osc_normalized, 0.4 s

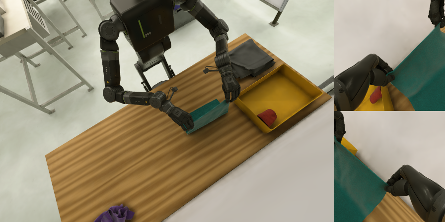R 595 -121 980, 47 18 -86, 81 30 51, 0, tips 15 39 125, 18 52 126, 4 51 125, -12 47 122, -27 49 109. L 593 135 968, 48 -17 -86, -81 30 -51, 0, tips 17 -39 125, 23 -51 126, 2 -47 126, -12 -47 122, -27 -49 109. Base. Camera 813 -283 1786, -41 11 -91, 53 84 -14

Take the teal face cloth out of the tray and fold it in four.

[0.145, -0.002, -0.141, -0.024, 0.033, 0.002, 1.00, 0.000, 0.000, 0.000, 0.000, 0.000, 0.000, 0.000, 0.000, 0.000, 0.000, 0.000, 0.000, 0.000, 0.000, 0.000, 0.147, 0.005, -0.138, 0.014, 0.033, -0.002, 1.00, 0.000, 0.000, 0.000, 0.000, 0.000, 0.000, 0.000, 0.000, 0.000, 0.000, 0.000, 0.000, 0.000, 0.000, 0.000, 0.000, 0.000, 0.000]
